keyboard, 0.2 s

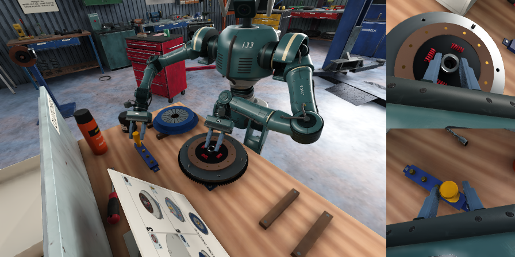R -295 519 637, -14 70 -70, -98 0 20, 44. L 50 497 525, -36 69 -63, -87 0 50, 34. Base. Camera 593, -3 60 80, 100 5 0

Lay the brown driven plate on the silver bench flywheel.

R> s1 L> f4 x34
